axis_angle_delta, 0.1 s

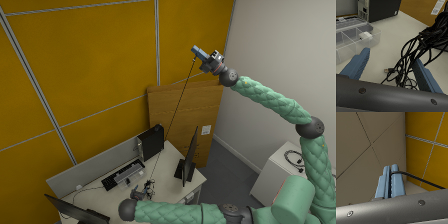R 468 521 1389, 15 82 55, 49 42 -76, 2. L 457 869 124, 95 -14 -29, -14 -99 2, 77. Camera -384 524 1702, 77 11 -63, 14 -99 1

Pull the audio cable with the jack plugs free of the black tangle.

right position: 0.0 -0.5 0.7; rotation: 0.04 -0.94 -0.34 0.5; gripper: 0.0
left position: 0.1 0.1 -0.3; rotation: 0.85 0.48 0.21 1.3; gripper: 7.7
